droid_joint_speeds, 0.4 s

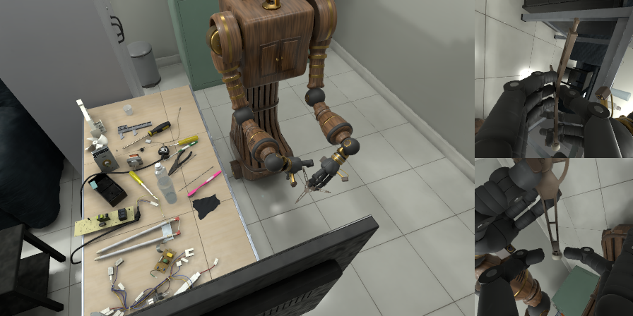R joints 18 -7 84 45 -103 121, 523 -7 671, -11 76 -64, -37 -63 -68, 25, tips 0 -22 129, 23 101 131, 0 21 131, -23 102 129. L joints 20 -8 75 46 -80 104, 609 -16 653, 20 -79 -57, 15 -55 82, 1, tips 0 13 144, 23 -4 144, 0 -6 146, -23 -4 145. Torso joints 601. Camera 1172 -513 1731, -60 17 -78, 33 94 -4

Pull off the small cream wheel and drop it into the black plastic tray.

[0.00, 0.02, 0.01, 0.02, -0.01, 0.00, 0.80, 0.000, 0.000, 0.000, 0.000, 0.000, 0.000, 0.000, 0.000, 0.000, 0.000, 0.000, 0.000, 0.00, 0.00, 0.00, 0.00, 0.00, 0.00, 1.00, 0.000, 0.000, 0.000, 0.000, 0.000, 0.000, 0.000, 0.000, 0.000, 0.000, 0.000, 0.000, 0.000]
